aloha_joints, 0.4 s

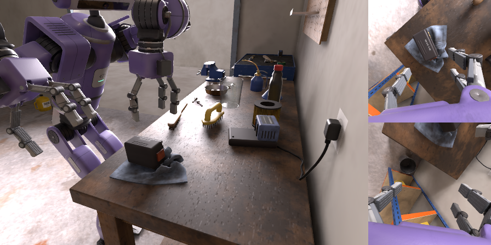R joints -6 67 65 122 -96 90 -98, 421 -506 212, 56 4 -83, 78 32 55, 128. L joints 133 13 -79 65 108 -90 58, 498 -274 193, -6 -2 -100, 38 92 -4, 100. Torso joints 427. Camera 808 -778 424, -35 84 -42, 92 38 -2
[2.328, 0.224, -1.382, 1.140, 1.890, -1.568, 1.020, 0.78, -0.108, 1.165, 1.130, 2.135, -1.673, 1.578, -1.715, 1.00, 0.427]

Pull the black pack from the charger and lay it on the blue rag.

done
